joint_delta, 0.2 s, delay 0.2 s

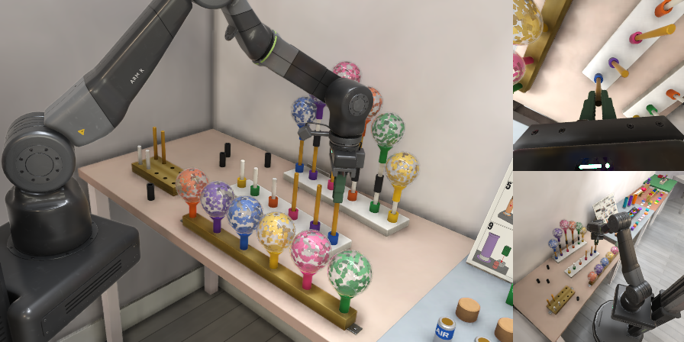R joints 45 53 68 0 59 25, 438 -470 148, 0 -1 -100, 94 34 0, 10. Torso joints 458. Base. Camera -518 -669 661, 83 35 -43, 41 -91 4

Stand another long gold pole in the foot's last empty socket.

R500518505501477500490 B500500500
